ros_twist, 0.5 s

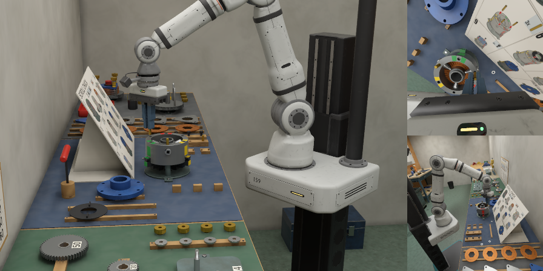R 432 -255 143, 0 0 -100, 16 -99 0, 6. Base. Camera 1477 1013 611, -68 -67 -29, -71 71 1

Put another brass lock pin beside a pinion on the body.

twist: {linear: {x: -0.001, y: 0.001, z: -0.021}, angular: {x: -0.01, y: -0.01, z: 0.00}}
gripper: {position: 0.000}
cmd_vel: {linear: {x: 0.000, y: 0.000}, angular: {z: 0.000}}
